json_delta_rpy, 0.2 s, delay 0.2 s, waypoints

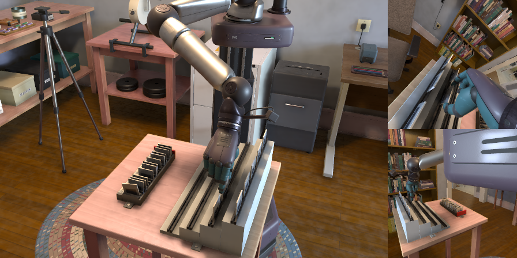R 654 -76 118, 0 0 -100, 95 -33 0, 30, tips 15 16 124, 15 77 125, 6 43 74, -10 40 66, -21 39 60. Base. Camera 1408 -150 720, -86 -1 -51, -2 100 2

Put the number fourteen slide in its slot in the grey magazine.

{"arm": {"position": {"x": -5.3, "y": -10.6, "z": 13.3}, "rotation": {"roll": -0.1, "pitch": -0.2, "yaw": -0.4}, "grip": 0.15, "thumb": {"thumb_x": 0.3, "thumb_y": 7.1, "thumb_z": -0.9}, "index": {"index_x": 1.3, "index_y": -8.6, "index_z": -0.9}, "middle": {"middle_x": 0.0, "middle_y": 0.1, "middle_z": -4.7}, "ring": {"ring_x": 0.0, "ring_y": 0.0, "ring_z": -4.7}, "little": {"little_x": 1.1, "little_y": 1.6, "little_z": -4.7}}, "base": {"forward": -0.6, "left": 0.2, "turn_left": 0.0}}
